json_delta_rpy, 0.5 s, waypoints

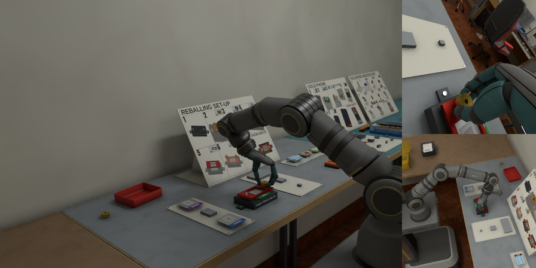R 481 -99 50, 1 -1 -100, -87 -49 0, 17, tips 12 24 105, 18 54 105, 3 54 105. Base. Camera -229 838 487, 71 -67 -23, -69 -72 -5

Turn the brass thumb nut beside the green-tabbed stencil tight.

{"arm": {"position": {"x": -0.3, "y": 0.6, "z": -0.8}, "rotation": {"roll": 0.9, "pitch": 0.5, "yaw": -38.4}, "grip": 0.03, "thumb": {"thumb_x": 3.7, "thumb_y": 19.0, "thumb_z": -6.0}, "index": {"index_x": -0.9, "index_y": -11.4, "index_z": -3.9}, "middle": {"middle_x": -0.1, "middle_y": -7.0, "middle_z": -2.8}}, "base": {"forward": 0.1, "left": 0.0, "turn_left": 0.0}}
